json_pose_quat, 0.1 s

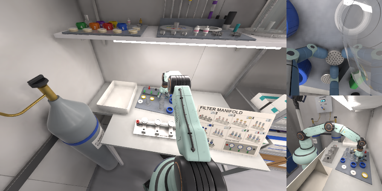R 567 -354 11, 1 0 -100, 80 60 1, 31, tips 0 -22 133, 20 12 133, -22 13 133. Base. Camera 40 170 724, 63 -35 -69, -48 -87 0
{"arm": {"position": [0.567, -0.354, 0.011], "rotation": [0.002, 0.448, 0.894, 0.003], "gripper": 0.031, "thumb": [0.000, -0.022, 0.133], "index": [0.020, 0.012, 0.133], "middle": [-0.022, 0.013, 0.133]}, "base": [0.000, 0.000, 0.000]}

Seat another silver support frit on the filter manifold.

{"arm": {"gripper": 0.016, "thumb": [0.000, -0.020, 0.131], "index": [0.016, 0.009, 0.130], "middle": [-0.016, 0.009, 0.130]}}
